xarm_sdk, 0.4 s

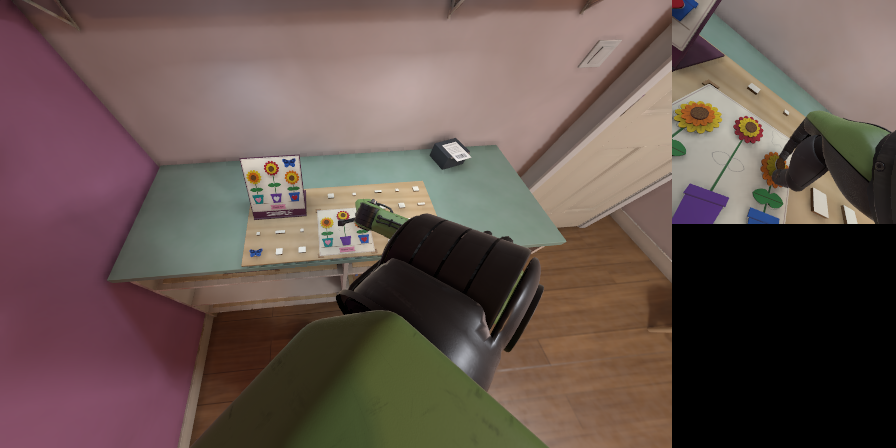R 358 -464 35, -4 -10 -99, 68 -73 5, 8, tips 15 30 124, 15 62 126, 7 44 68, -10 41 61. Base. Head -46 57. Camera 98 -51 756, 37 -39 -84, -72 -69 0
arm.set_servo_cartesian([358.1, -463.6, 35.4, 177.3, 5.4, 43.0])
arm.set_gripper_position(69)
arm.move_thumb(15.2, 30.5, 124.5)
arm.move_index(15.5, 62.4, 125.7)
arm.move_middle(6.8, 44.2, 68.1)
arm.move_ring(-9.9, 41.2, 61.2)
base.move(0.0, 0.0, 0.0)
head.move(-46.3, 57.5)

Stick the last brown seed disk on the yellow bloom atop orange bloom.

arm.set_servo_cartesian([357.4, -464.5, 33.3, 177.3, 5.4, 42.6])
arm.set_gripper_position(119)
arm.move_thumb(15.1, 26.1, 124.5)
arm.move_index(15.3, 66.6, 125.7)
arm.move_middle(6.8, 44.2, 68.3)
arm.move_ring(-9.9, 41.1, 61.3)
